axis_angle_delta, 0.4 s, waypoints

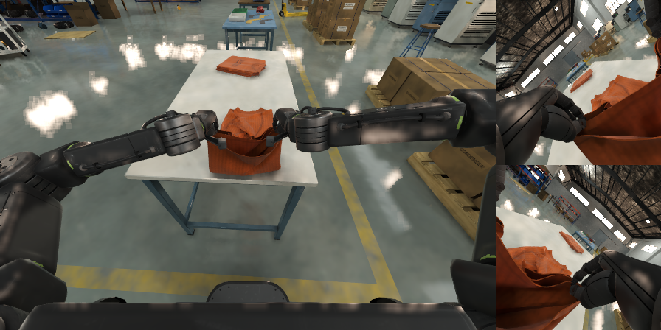R 546 -93 1031, 40 6 -91, 91 12 41, 0, tips 15 40 102, 19 52 107, 1 49 106, -10 41 102, -23 43 92. L 539 106 1030, 41 -4 -91, -91 9 -41, 0, tips 15 -42 101, 17 -52 106, 3 -46 105, -11 -42 103, -23 -43 92. Base. Head 0 50. Camera 131 0 1359, 64 0 -77, 0 -100 0

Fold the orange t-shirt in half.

right position: 0.0 0.0 0.0; rotation: 0.16 -0.80 -0.58 0.1; gripper: 0.1; thumb: 0.3 2.8 -1.8; index: -0.3 -2.6 -1.2; middle: 0.2 -1.2 -0.6; ring: 0.0 0.0 0.0; little: 0.0 0.0 0.0
left position: 0.0 0.0 0.0; thumb: 0.3 -2.5 -1.7; index: -0.1 2.6 -1.2; middle: 0.1 1.0 -0.5; ring: 0.0 0.0 0.0; little: 0.0 0.0 0.0
base: 9.0 -0.3 0.0
